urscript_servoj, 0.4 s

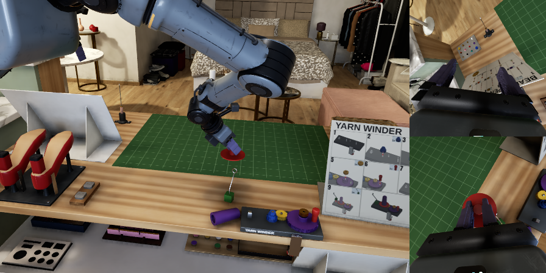R joints 42 53 -82 99 -30 -66 -44, 493 -345 154, 52 -37 -77, -58 -81 0, 23. L joints 14 22 -9 121 20 -104 144, 533 336 411, 51 24 -82, -34 -83 -45, 94. Torso joints 629. Base. Camera -446 -650 661, 83 36 -43, 41 -91 2
servoj([0.7327, 0.9306, -1.4243, 1.7313, -0.5218, -1.1571, -0.7600]) # right
rq_move(194) # right
servoj([0.2464, 0.3864, -0.1627, 2.1128, 0.3553, -1.8065, 2.5159]) # left
rq_move(0) # left
set_torso([0.629])
set_base([0.000, 0.000, 0.0000])

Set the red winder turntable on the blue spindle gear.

servoj([0.6229, 1.1259, -1.3441, 1.8526, -0.5673, -1.1675, -0.6189]) # right
rq_move(255) # right
servoj([0.2480, 0.3881, -0.1641, 2.1119, 0.3546, -1.8072, 2.5175]) # left
set_base([0.000, 0.000, 0.0001])
